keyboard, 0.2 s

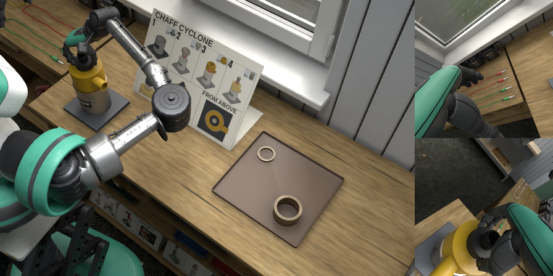R -380 1042 1019, -1 100 2, -93 -1 35, 46, tips 4 15 123, 25 74 125, 8 78 124, -10 43 56, -22 41 51. L -570 930 1117, 0 100 0, -45 0 -90, 96, tips 15 12 123, 21 -106 124, 4 -106 125, -13 -107 122, -28 -104 102. Base. Camera 1262, 0 82 58, 100 0 0

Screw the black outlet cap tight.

R> w1 q6 x15
